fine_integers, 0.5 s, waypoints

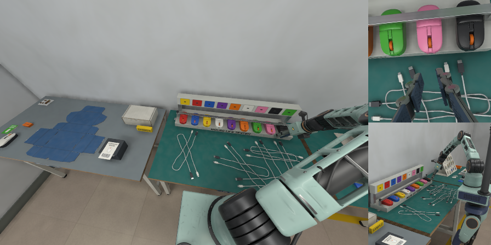R 528 -398 117, 33 7 -94, 18 -98 -1, 27. Base. Camera -3 146 771, 64 9 -76, 14 -99 0
52782,-39806,11747,-30378,-2764,-5337,2707,0,0,0

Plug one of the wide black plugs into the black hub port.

53764,-47162,5912,-30202,-3152,-6008,2707,-6,9,0
